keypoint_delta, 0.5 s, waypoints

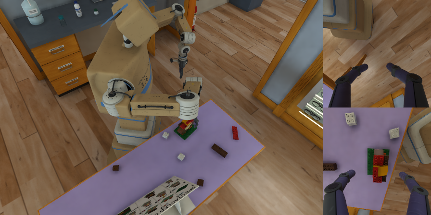R 173 1007 661, 0 100 0, -72 0 70, 106, tips 0 -61 146, 0 62 147. L 161 1055 1097, 0 100 -1, 2 1 100, 43, tips 0 31 146, 0 -29 147. Base. Camera 1861, 2 80 60, 100 -2 0

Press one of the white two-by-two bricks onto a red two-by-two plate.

R408535467489501532510501467t500511500i500480500 L500500500500500504500500495t500500500i500500500 B500500500
